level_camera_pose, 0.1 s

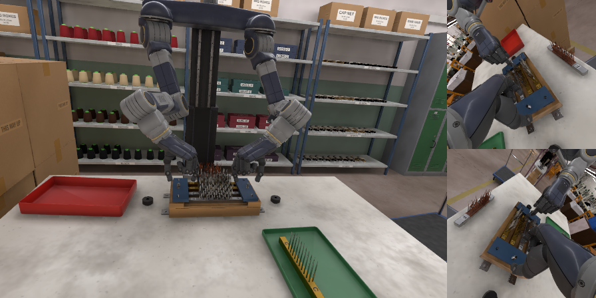R -96 328 663, 0 100 0, 99 0 15, 34, tips 15 13 124, 15 80 125, 7 44 74, -10 40 65, -21 39 60. L 100 329 693, 0 100 0, 99 0 16, 34, tips 15 -13 124, 15 -80 125, 6 -44 74, -10 -40 64, -21 -39 59. Base. Camera 417, 3 33 94, 100 -8 0
R476582416500600500599500515034t500500500i500500500m500500500r500500500l500500500 L525582423500600500599500516034t500500500i500500500m500500500r500500500l500500500 B500500500

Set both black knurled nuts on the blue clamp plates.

R474577415500600500600500503034 L526578423500600500598500520033t500499500r500500502
